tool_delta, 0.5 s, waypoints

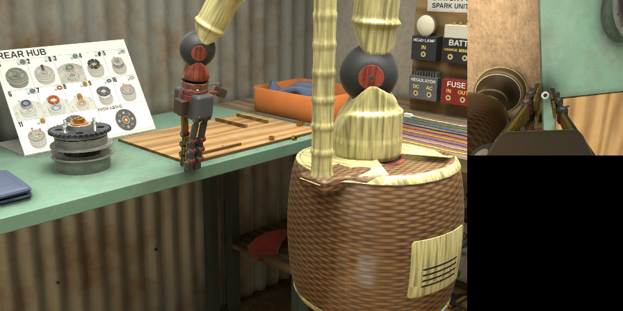R -115 443 1518, -11 99 13, -67 -17 73, 18. Base. Camera 1306, 0 27 96, 100 1 0

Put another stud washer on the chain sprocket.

R499503488500500500499 B500500500
